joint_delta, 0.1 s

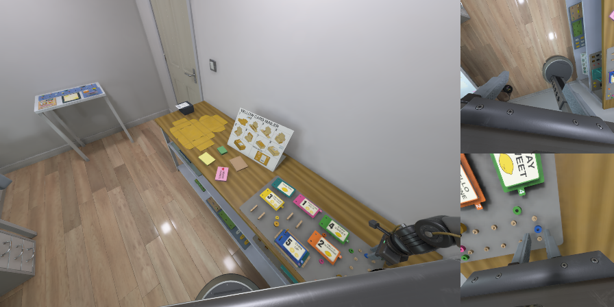R joints 49 85 -115 92 -24 -5 -119, 202 -630 56, 0 1 -100, 55 -84 0, 27. L joints -1 134 11 121 -71 41 134, 348 467 570, 0 0 -100, 0 -100 0, 110. Torso joints 922. Base. Head -7 46. Camera 130 -11 819, 69 -9 -72, -12 -99 0

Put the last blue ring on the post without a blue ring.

R495496498494507501500500 L501499499500499500499500 B500500500
